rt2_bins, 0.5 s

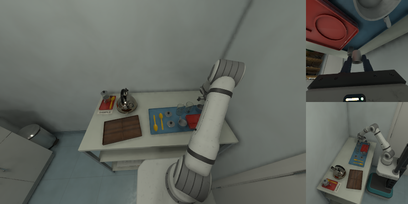R 462 -372 924, -45 -44 -78, 71 -71 0, 32. Base. Camera 4 145 1571, 69 -4 -72, -6 -100 0

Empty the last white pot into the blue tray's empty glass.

0 154 200 172 176 88 138 187 128 128 128
